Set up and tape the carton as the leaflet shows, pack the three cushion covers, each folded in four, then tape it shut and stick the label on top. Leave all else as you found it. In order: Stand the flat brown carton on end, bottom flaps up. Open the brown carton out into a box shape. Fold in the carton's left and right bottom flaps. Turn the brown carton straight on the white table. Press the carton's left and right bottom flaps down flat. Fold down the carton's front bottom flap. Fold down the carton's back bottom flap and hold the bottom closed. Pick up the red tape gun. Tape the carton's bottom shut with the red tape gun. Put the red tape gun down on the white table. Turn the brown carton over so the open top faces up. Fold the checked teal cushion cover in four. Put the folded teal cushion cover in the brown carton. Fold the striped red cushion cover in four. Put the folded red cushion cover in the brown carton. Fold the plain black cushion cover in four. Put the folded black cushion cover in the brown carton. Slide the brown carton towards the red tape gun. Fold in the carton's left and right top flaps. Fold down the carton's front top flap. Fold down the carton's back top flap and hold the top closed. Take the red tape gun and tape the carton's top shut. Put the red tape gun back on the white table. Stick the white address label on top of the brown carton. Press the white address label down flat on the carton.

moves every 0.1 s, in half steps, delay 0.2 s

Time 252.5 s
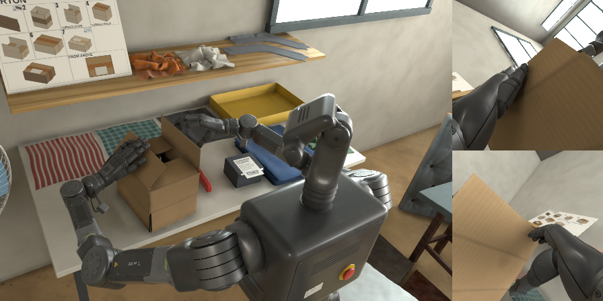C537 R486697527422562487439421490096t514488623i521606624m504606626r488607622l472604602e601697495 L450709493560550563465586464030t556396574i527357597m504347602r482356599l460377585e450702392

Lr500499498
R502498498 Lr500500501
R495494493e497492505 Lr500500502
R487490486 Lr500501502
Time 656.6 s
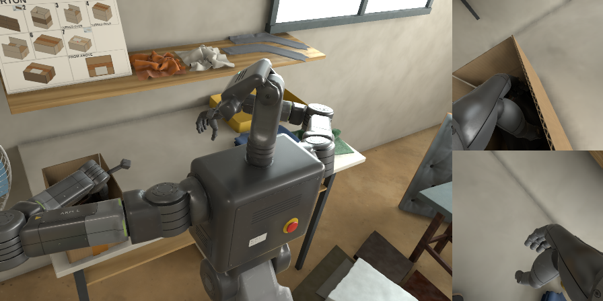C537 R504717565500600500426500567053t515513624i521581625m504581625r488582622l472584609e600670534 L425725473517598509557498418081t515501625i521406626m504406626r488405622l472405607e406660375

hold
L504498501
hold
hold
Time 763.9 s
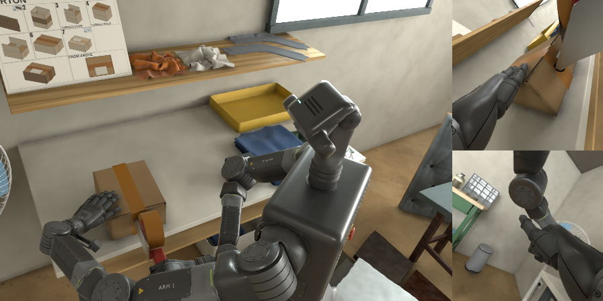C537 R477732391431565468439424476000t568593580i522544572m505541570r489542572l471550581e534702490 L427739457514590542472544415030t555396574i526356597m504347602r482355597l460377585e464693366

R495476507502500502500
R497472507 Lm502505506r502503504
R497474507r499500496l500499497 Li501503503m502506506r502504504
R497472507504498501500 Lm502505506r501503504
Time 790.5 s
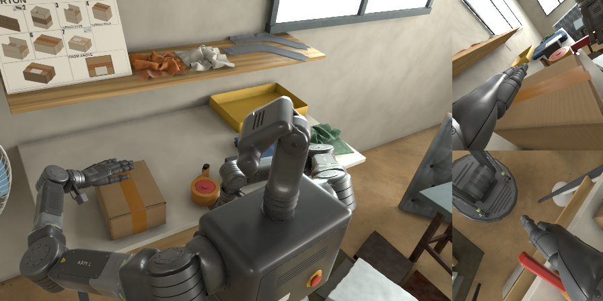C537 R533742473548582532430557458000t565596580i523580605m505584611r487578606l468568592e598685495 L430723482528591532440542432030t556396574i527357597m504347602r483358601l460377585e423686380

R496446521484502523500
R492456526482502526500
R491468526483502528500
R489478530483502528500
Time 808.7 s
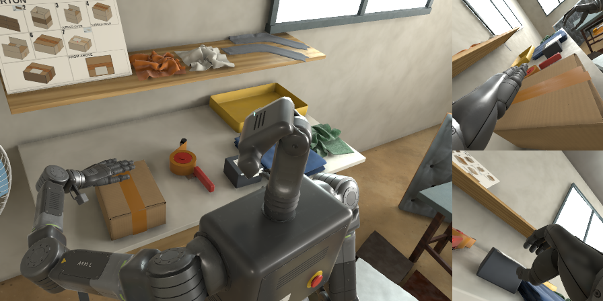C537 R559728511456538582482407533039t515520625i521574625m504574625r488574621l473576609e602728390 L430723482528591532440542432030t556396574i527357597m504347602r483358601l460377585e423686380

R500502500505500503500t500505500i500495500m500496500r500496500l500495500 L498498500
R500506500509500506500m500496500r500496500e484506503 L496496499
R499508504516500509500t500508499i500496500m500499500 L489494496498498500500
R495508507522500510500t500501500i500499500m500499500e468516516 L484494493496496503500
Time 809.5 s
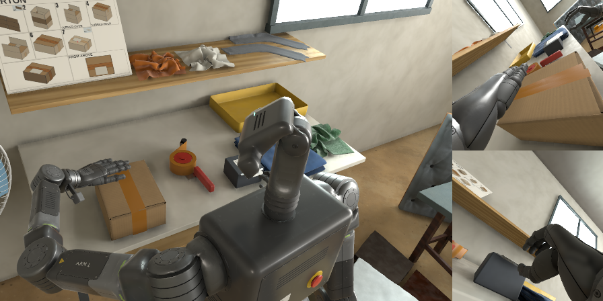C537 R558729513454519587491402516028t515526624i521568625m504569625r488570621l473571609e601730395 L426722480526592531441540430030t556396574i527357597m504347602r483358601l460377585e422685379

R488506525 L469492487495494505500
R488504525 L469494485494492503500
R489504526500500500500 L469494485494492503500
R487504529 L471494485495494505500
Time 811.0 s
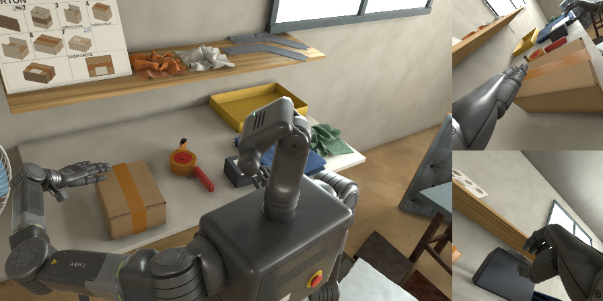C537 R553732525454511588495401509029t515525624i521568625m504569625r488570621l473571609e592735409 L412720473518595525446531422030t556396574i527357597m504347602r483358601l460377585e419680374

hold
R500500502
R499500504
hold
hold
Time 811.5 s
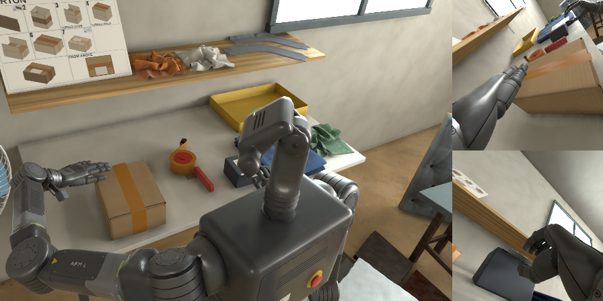C537 R553732525454511588495401509029t515525624i521568625m504569625r488570621l473571609e592735409 L412720474518595525446531422030t556396574i527357597m504347602r483358601l460377585e419680375

hold
Rt500505500i500495500m500496500r500496500l500495500
hold
Rt500505500i500494500m500496500r500496500l500495500
Rt500505500i500494500m500496500r500496500l500495500
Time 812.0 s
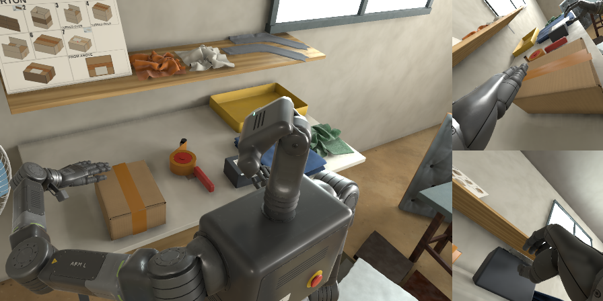C537 R552732525454511588495401509027t515526625i521567626m504568625r488569621l473570609e592735409 L412720474518595525446531422030t556396574i527357597m504347602r483358601l460377585e419680375

Rt500504500i500494500m500496500r500496500l500495500
Rt500505500i500494500m500496500r500496500l500495500
Rt500505500i500494500m500495500r500496500l500495500
Rt500505500i500494500m500495500r500496500l500495500
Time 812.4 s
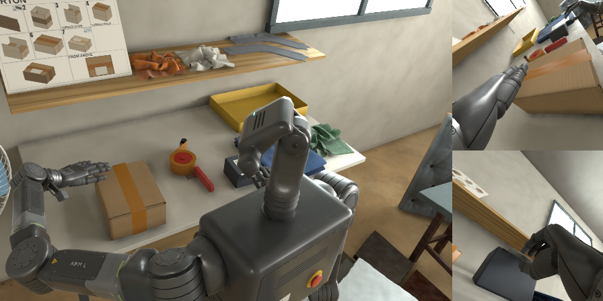C537 R552732525454511588495401509012t515533625i521558626m504562625r488562621l473562609e592735409 L412720474518595525446531422030t556396574i527357597m504347602r483358601l460377585e419680375

Rt500505500i500495500m500495500r500496500l500495500
Rt500505500m500495500r500496500l500495500
Rt500505500m500495500r500496500
Rt500502499i499496499m500501500r500495500l500497500
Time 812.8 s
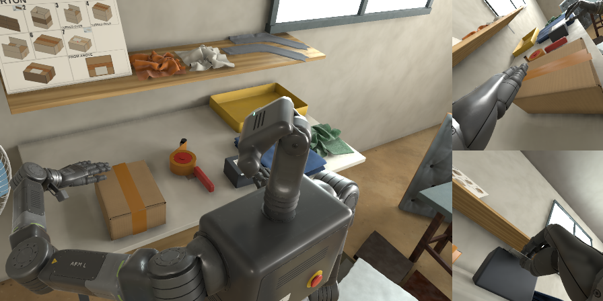C537 R552732525454511588495401509000t515539625i522553626m504556625r488557621l473556609e592735409 L412720474518595525446531422030t556396574i527357597m504347602r483358601l460377585e419680375

R500500502t500509496i499491497m500499499r500492500l500495500
Rt501517493i499488495m500497498
Rt502522491i499486495m500496498r500497499
Ri498487495r501496498
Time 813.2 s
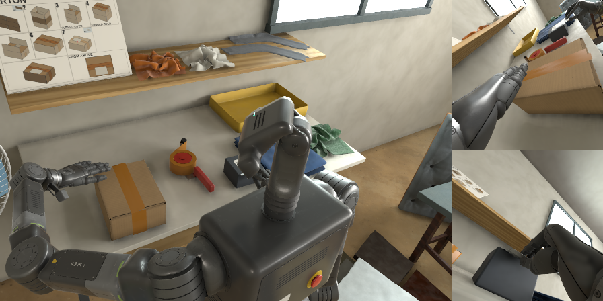C537 R552732525454511588495401509000t515539625i521552626m504554625r488552622l472552609e592735409 L412720474518595525446531422030t556396574i527357597m504347602r483358601l460377585e419680375

hold
R504500497
R507498493
R508496488
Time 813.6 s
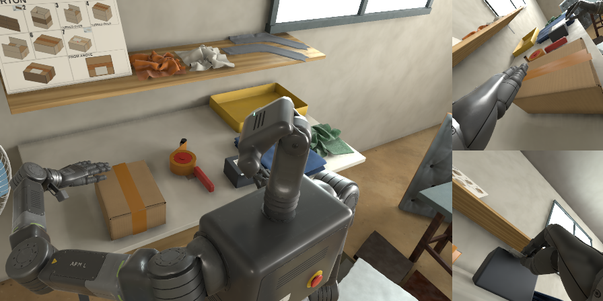C537 R552732525454510588495401509000t515541624i521551626m504552624r488551622l473549609e592735409 L412720474518595526446531422030t556396574i527357597m504347602r483358601l460377585e419680375

R511496484
R513496479
R514494477e515496481
R511492482
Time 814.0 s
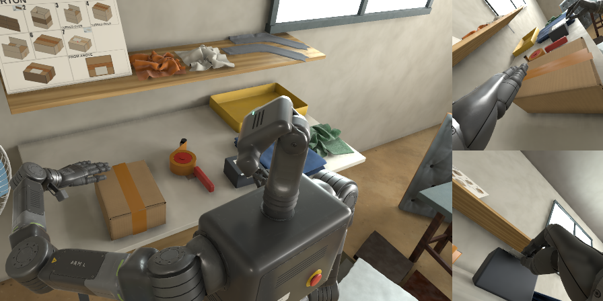C537 R553732524454511588495401509000t515541624i521551626m504553624r488551622l473549609e593734407 L411720474518595525446531421030t556396574i527357597m504347602r483358601l460377585e419680375

R506494489
R506494491t503518493m501496498
R507494493 L500500502
R505494493
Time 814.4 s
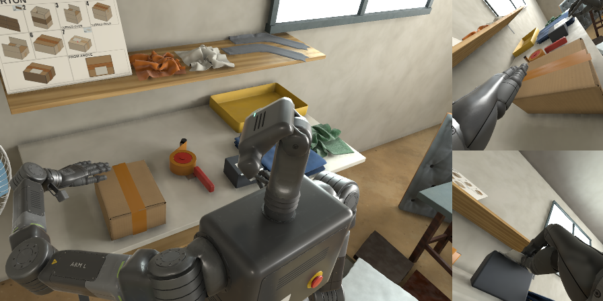C537 R555731520454511588495401509000t514542624i521551626m504554625r488548621l473549609e595734404 L412720474518595526446531422030t556396574i527357597m504347602r483358601l460377585e419680375

hold
hold
hold
R502492498
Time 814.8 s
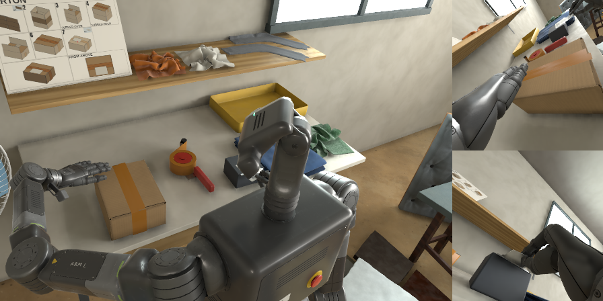C537 R556730519454511588495401509000t514542624i521551626m504554625r488547621l473549609e595733403 L412720474518595526446531422030t556396574i527357597m504347602r483358601l460377585e419680375

R503484495
R505476493
R506468491
R505464493e514494489
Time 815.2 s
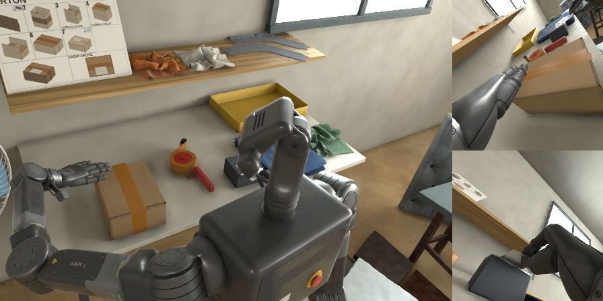C537 R556728519454511588495401510000t514542624i521551626m504554625r488547621l473549609e595733402 L412720474518595525446531422030t556396574i527357597m504347602r483358601l460377585e419680375

R501464496e515496495
R500464500
R500464500t504518492i499488495m500494497
R500462500
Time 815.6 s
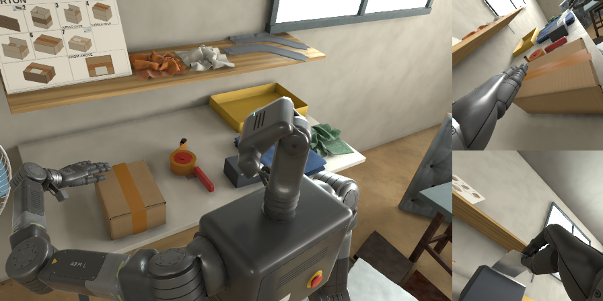C537 R556721517454511588495401509000t514542624i521551626m504554625r488547621l473549609e598732400 L412720474518595525446531422030t556396574i527357597m504347602r483358601l460377585e419680375

R498462502498500498500
R499464504e500500500
R499464504498500498500t505520492i500491496e494500501
R497470505e492502503
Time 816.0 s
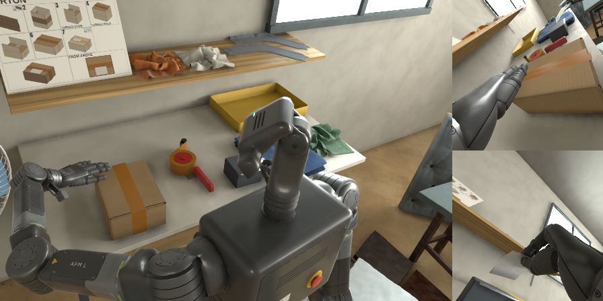C537 R556714517454512588494401510000t514541624i520549625m504553624r488547621l473549609e599732400 L412720474518595525446531422030t556396574i527357597m504347602r483358601l460377585e419680375

R496480503498500500500e496502503
R500490502e498502502
hold
hold
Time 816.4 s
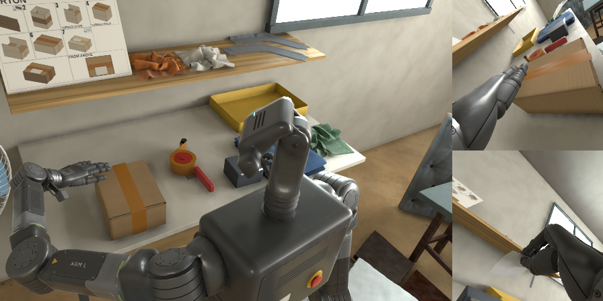C537 R555708518454513588494401512000t515541624i522549625m504553624r488547621l473549609e598732400 L412720474518595525446531422030t556396574i527357597m504347602r483358601l460377585e419680375

R500498500
R498498500
R487498504498498500500e493502505
R471500507494494499500e488504510
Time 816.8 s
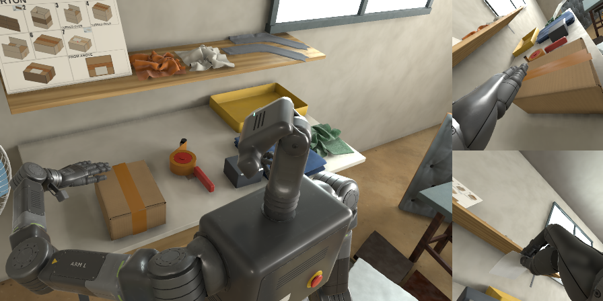C537 R555707518454513588494401512000t515541624i522549625m504553624r488547621l473549609e598732400 L412720474518595526446531422030t556396574i527357597m504347602r483358601l460377585e419680375

R453500511490492500500e487506519
R439498511490490502500e486508525
R433498510490490502500e491508530
R432498506488490500500e497506531
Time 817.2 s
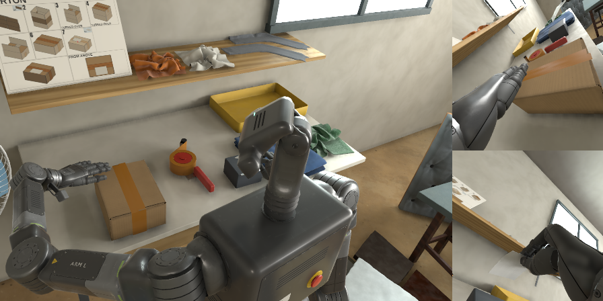C537 R548708520450518585493402517000t515541624i522549625m504553624r488547621l473549609e595734404 L412720474518595526446531422030t556396574i527357597m504347602r483358601l460377585e419680375

R432498504487490498500
R431496502489490498500
R431496500491490497500
R432498496491492497500
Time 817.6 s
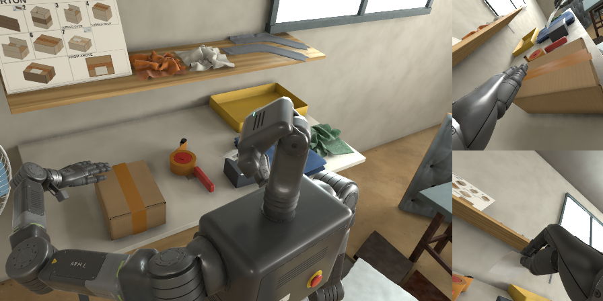C537 R534708521445524580492403523000t515541624i522549625m504553624r488547621l473549609e595735409 L412720474518595525446531422030t556396574i527357597m504347602r483358601l460377585e419680375

R432498494491492497500
R431496492491492497500
R431492492491492496500
R433490490491492494500
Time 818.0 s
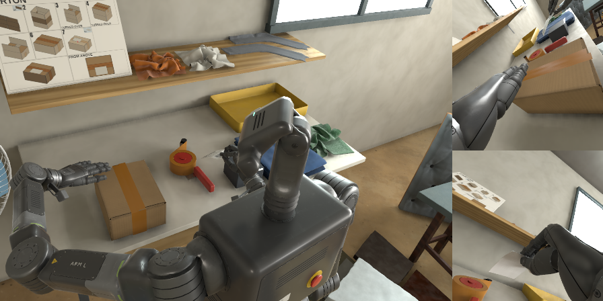C537 R519708521440530574489405529000t515541624i522549625m504553624r488547621l473549609e593735416 L412720474518595525446531422030t556396574i527357597m504347602r483358601l460377585e419680375

R434488485493494493500e504496556
R436488481495496493500e500494555
R437486475497498492500e493494552
R437486469499500494500t505520492i498492497m500494497e489494549
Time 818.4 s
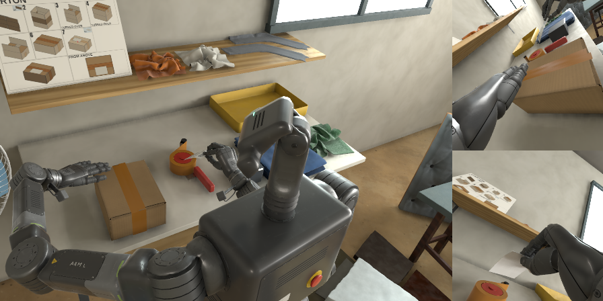C537 R502706518438537569483408534000t515541624i522549625m504553624r488547621l473549609e593735430 L412720474518595525446531422030t556396574i527357597m504347602r483358601l460377585e419680375

R439484464501502494500e482492548
R443482464501504492500e476492545
R446480461505508493500e468494536
R452476458509510496500e464494527
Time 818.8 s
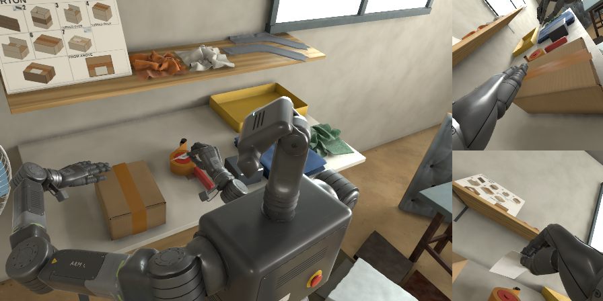C537 R490704512440541569479409535000t515541624i522550626m504553624r488547621l473549609e590734437 L412720474518595525446531422030t556396574i527357597m504347602r483358601l460377585e419680375

R467474455514512499500e467498508
R486474456517514503500e477500496
R505476459520514509500e494500501
R518476466521514513500e508498511
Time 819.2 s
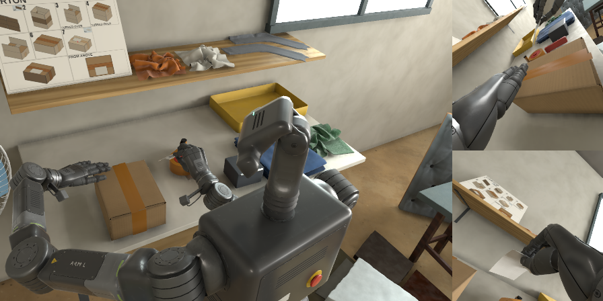C537 R480699504447538576478408531000t515541624i522550626m504553624r488547621l473549609e583733443 L411720474518595525446531422030t556396574i527357597m504347602r483358601l460377585e419680375

R523480471521512513500e515496518
R519484472519508513500e510496510
R497496470514506512500
R472510470
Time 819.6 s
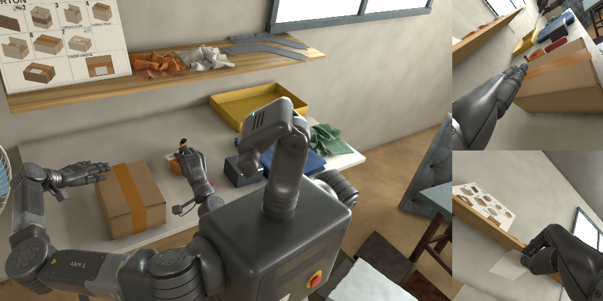C537 R482694497453523585488403519000t515541624i522550626m504553624r488547621l473549609e584733444 L412720474518595525446531422030t556396574i527357597m504347602r483358601l460377585e419680375

R452516470
R444522472
R442524474
R442526474498500498500
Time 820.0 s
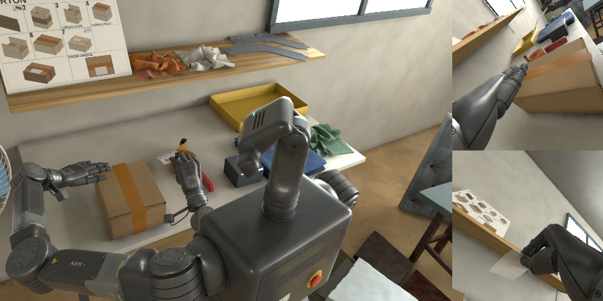C537 R476696490454515588493401513000t515541624i522550626m504553624r488547621l473549609e575733441 L412720474518595525446531422030t556396574i527357597m504347602r483358601l460377585e419680375

R443526478e447492489
R443526480498498498500e448490495
R454522484498498498500e456488506
R468516490e468488514
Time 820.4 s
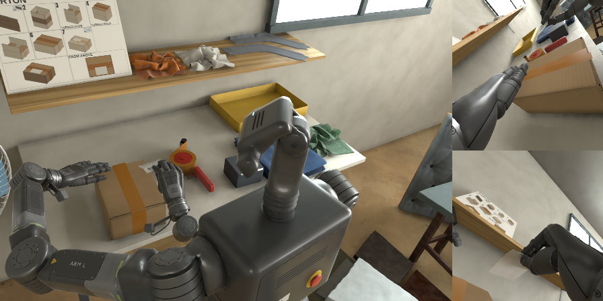C537 R464701485455516588492401514000t515541624i522550626m504553624r488547621l473549609e567732439 L412720474518595525446531422030t556396574i527357597m504347602r483358601l460377585e419680375

R485506495498500500500e480492514
hold
hold
hold
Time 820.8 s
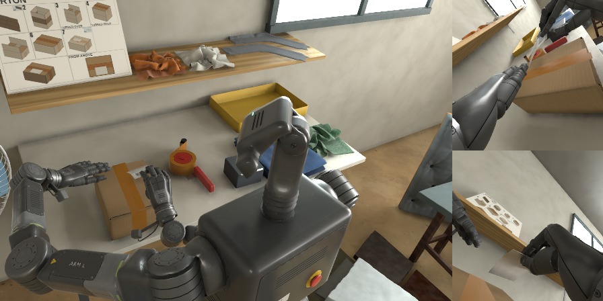C537 R456705483454517587492401515000t515541624i522550626m504553624r488547621l473549609e560730441 L412720474518595525446531422030t556396574i527357597m504347602r483358601l460377585e419680375

hold
hold
R504498501
hold
hold
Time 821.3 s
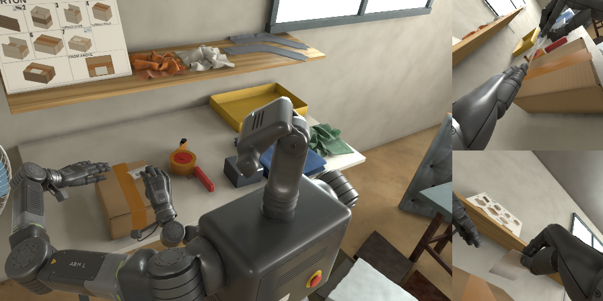C537 R456705483454517587492401515000t515541624i522550626m504553624r488547621l473549609e560730441 L411720474518595525446531422030t556396574i527357597m504347602r483358601l460377585e419680375

R504498499
Rt506519493i498490496m501493496
hold
R502500502 L505496503500502502500
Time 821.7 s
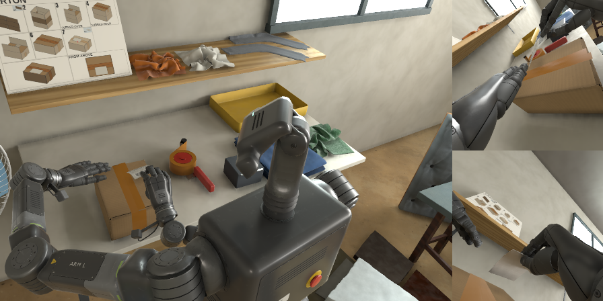C537 R457705483454517587492402515000t515541624i522550626m504553624r488547621l473549609e560730441 L412720474518595525446531422030t556396574i527357597m504347602r483358601l460377585e419680375

R499506506498500498500 L510494508499506508500
R499510508 L513492514498510513500
R499510508496500499500 L515492516498512513500
R499510506496500499500 L515494516498512513500
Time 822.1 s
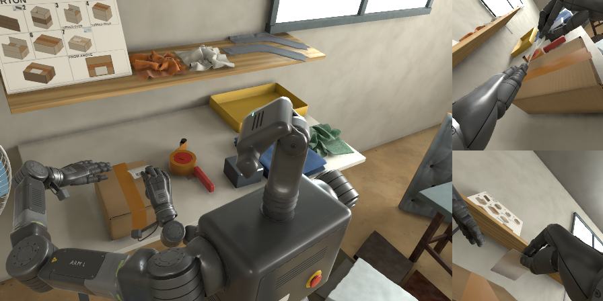C537 R456706484454518587491402516000t515541624i520551626m505553624r488547621l473549609e560730441 L412720475515596525443529423030t556396574i527357597m504347602r483358601l460377585e420680376

R499510504496500499500e496496509 L515496516498512513500
R498510502495500497500e497494515 L515494514498512513500
R500508502495500497500e499494514 L515496516498512511500
R502506502493500497500e499498506 L515498516500512510500
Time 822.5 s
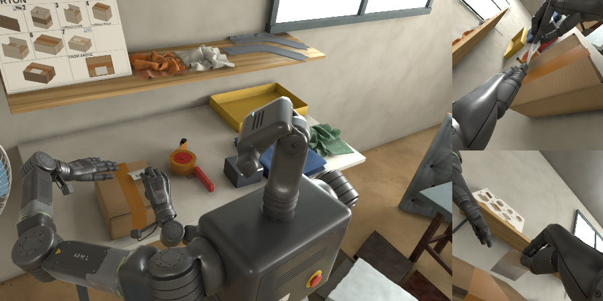C537 R455709485455521587490402519000t515541624i520551626m505553624r488547621l473549609e560730442 L415719478508597522434522428030t556396574i527357597m504347602r483358601l460377585e420678381

R502506502493500497500 L515498518500512512500
R504506499491500496500 L515498518498512513500
R504506499491500496500 L515498518498512513500
R504504499491500496500 L515500518500512512500
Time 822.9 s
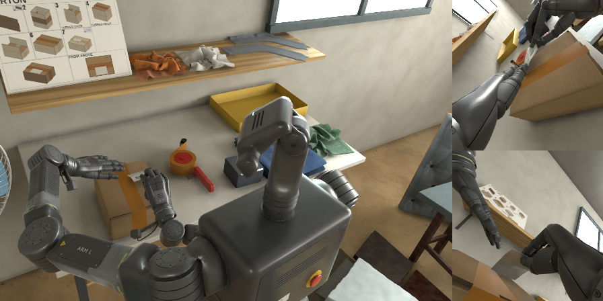C537 R455712485455528585487404525000t515541624i520551626m505553624r488547621l473549609e560729443 L417720482502598521425515435030t556396574i527357597m504347602r483358601l460377585e423676387

R502504500489500494500 L517500517500512512500
R502504498489500494500t505519492m500494497 L517502517498512513500
R504502497489500494500e498500500 L517504517498512513500e511488525
R504500497491500496500 L513502514500508510500e508488519
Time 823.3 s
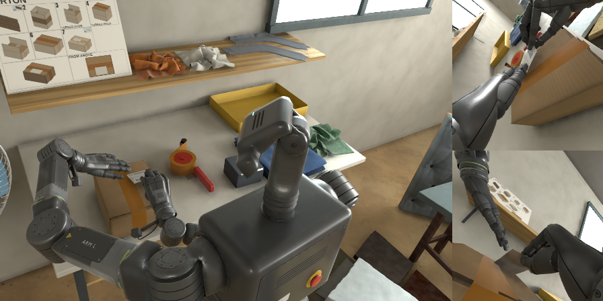C537 R455713485457536583483407532000t515541624i520551626m504553624r488547621l473549609e560730440 L420720486495598520419508442030t556396574i527357597m504347602r483358601l460377585e425674392

L507498507501504504500
L504498501
hold
hold
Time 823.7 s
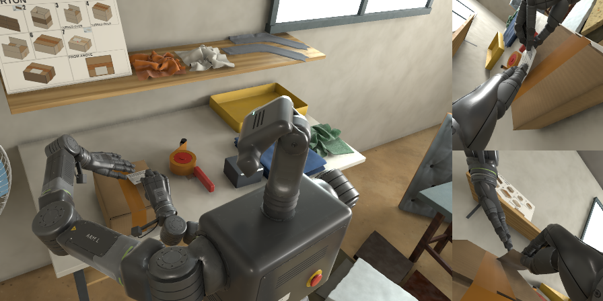C537 R456714485458540581481408536000t515541624i520551626m504553624r488547621l473549609e560730441 L421721488492597521416504446030t556396574i527357597m504347602r483358601l460377585e426673395

R504498499
hold
L504496499
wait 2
L504506499
R502498502 L506516499
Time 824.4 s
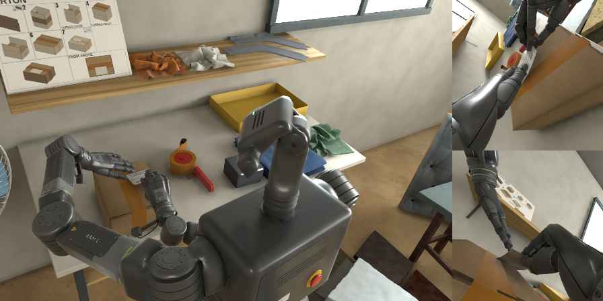C537 R456714485458540581481408535000t515541624i520551626m504553624r488547621l473549609e560730441 L422721488492598521416505446030t556396574i527357597m504347602r483358601l460377585e426673395

L506522499
L506520501
R502500500 L506518501
Rt504519492i500490496m500495497 L506518501
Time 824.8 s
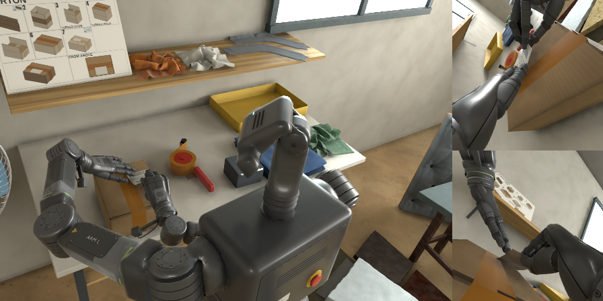C537 R456714485458540581481408535000t515541624i520551626m504553624r488547621l473549609e560730441 L422725488492598521416505446030t556396574i527357597m504347602r483358601l460377585e426674395

L504520499
R502498500 L504518499
L504510499
Li500500499m500500499
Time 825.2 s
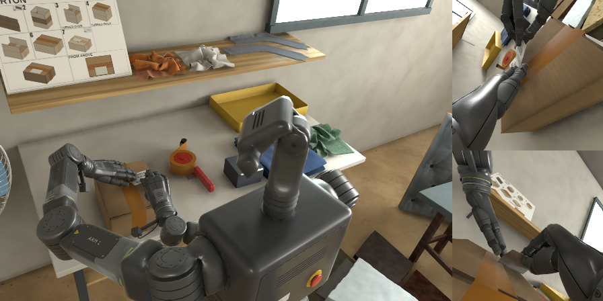C537 R455714485458540581481408535000t515541624i521550626m504553624r488547621l473549609e560730441 L423729488492598521416505446030t556396574i527356597m504346602r483358601l460377585e427677395

Li500501500m501500500
Li501501501m501501501
hold
Lm501502502
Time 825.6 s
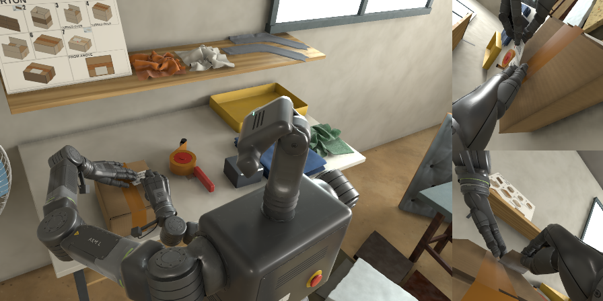C537 R455714485458540581481408535000t515541624i521550626m504553624r488547621l473549609e560730441 L423730488493597521416506446031t556396574i526356595m504345600r483358601l460377585e428678395

Rt503515495i499494498m501496498 Lm501502502
Rt501505498i500498499m500499499 Li501502502m501502503
Rt500499500i500501500m500501500r500501500l500501500
Rt500498500r500502500l500502500 Li501502502
Rt500499500i500503501m500502500r500503500l500503500 Li501502503m501501502
